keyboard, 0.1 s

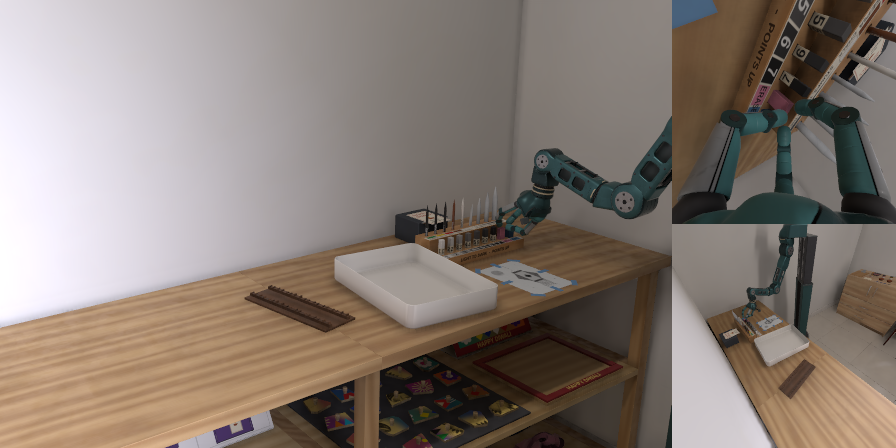R 500 672 2138, -48 70 53, -39 -71 58, 19, tips 0 -4 145, 20 12 152, -22 13 152. Base. Camera 747, 0 30 95, 100 0 0

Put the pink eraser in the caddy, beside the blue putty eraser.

> d1 r2 s1
